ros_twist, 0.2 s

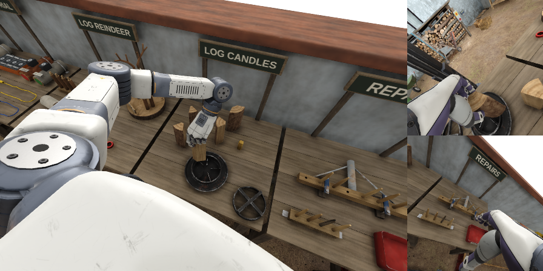R 357 -353 1130, 0 0 -100, 100 0 0, 96, tips 15 -12 123, 21 106 124, 4 106 125, -13 107 122, -28 104 102. L 426 294 996, 0 0 -100, 100 -7 0, 24, tips 15 -20 124, 15 -73 125, 6 -45 63, -10 -42 57, -22 -42 51. Base. Head 35 55. Camera 110 42 1603, 47 33 -82, 57 -82 0

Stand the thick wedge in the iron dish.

right_twist: {linear: {x: 0.000, y: 0.000, z: 0.000}, angular: {x: 0.00, y: 0.00, z: 0.00}}
right_gripper: {position: 0.096}
right_thumb: {thumb_x: 0.000, thumb_y: 0.000, thumb_z: 0.000}
right_index: {index_x: 0.000, index_y: 0.000, index_z: 0.000}
right_middle: {middle_x: 0.000, middle_y: 0.000, middle_z: 0.000}
right_ring: {ring_x: 0.000, ring_y: 0.000, ring_z: 0.000}
right_little: {little_x: 0.000, little_y: 0.000, little_z: 0.000}
left_twist: {linear: {x: 0.072, y: -0.195, z: -0.028}, angular: {x: 0.01, y: 0.00, z: -0.53}}
left_gripper: {position: 0.009}
left_thumb: {thumb_x: 0.000, thumb_y: 0.000, thumb_z: 0.000}
left_index: {index_x: 0.000, index_y: 0.000, index_z: 0.000}
left_middle: {middle_x: 0.000, middle_y: 0.000, middle_z: 0.000}
left_ring: {ring_x: 0.000, ring_y: 0.000, ring_z: 0.000}
left_little: {little_x: 0.000, little_y: 0.000, little_z: 0.000}
cmd_vel: {linear: {x: 0.000, y: 0.000}, angular: {z: 0.00}}
head: {pan: 0.00, tilt: 0.00}
